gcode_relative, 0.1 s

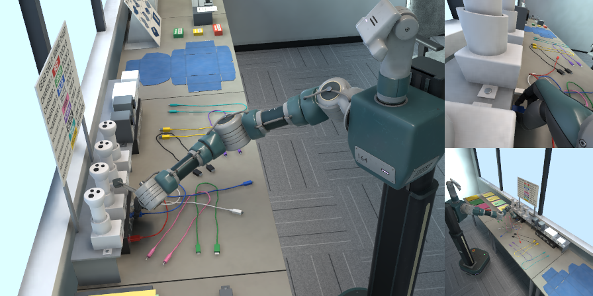R 568 -525 39, 32 -31 -90, -69 -72 0, 3, tips 10 35 123, 16 61 127, 6 45 62, -10 43 56, -22 42 51. Base. Camera 1038 721 1168, -45 -69 -57, -82 58 -5

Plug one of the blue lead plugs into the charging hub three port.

G91 G1 X-1.5 Y0.6 Z1.9 A0.0 B0.0 C0.0 S3.9
M100 (base) 0.0 0.1 0.1
